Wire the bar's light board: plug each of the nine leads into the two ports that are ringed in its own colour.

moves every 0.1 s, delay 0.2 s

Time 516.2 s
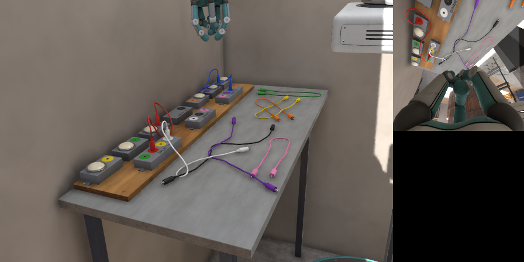C522 R509539525502597474565479427024t500521615i495504630m510514646r515483586l485495646e582416509

R500523481503514484500
R501528478506519480500
R502529477509522479500t500502496
R502528477512522479500i490501488
R502528477515521481500
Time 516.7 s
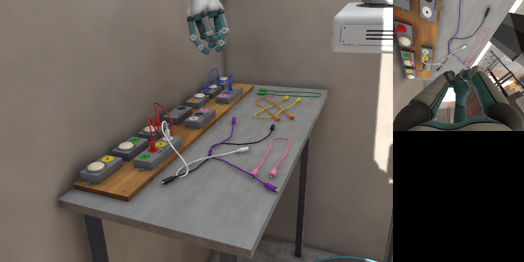C522 R510548517519595476544470415024t500521615i495504631m510514646r515484587l485495646e571421509

R502529477517520482500i490501488
R502529477520520484500
R501530477522519486500
R501531477524518488500t500503498
R502532477525517490500
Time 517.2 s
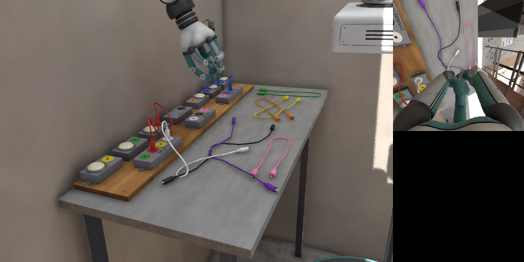C522 R511564505545589490500489401024t500521614i495504630m510514646r515483586l485495646e553435502

R503533476527515492500t500503498
R503535476528513494500
R502536477526511497500
R502535479521508499500t500502496
R502530485513504499500
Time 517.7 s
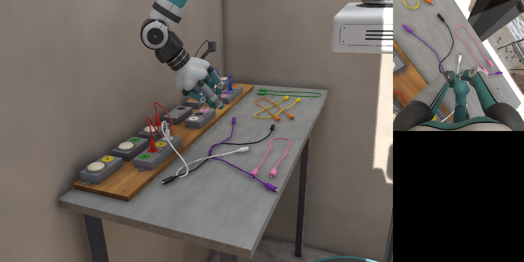C522 R511582493561578515474538411024t500521615i495504631m510514646r515484587l485495646e539455488

R502524491
R502513497501499500500
hold
hold
R501499500t500503498
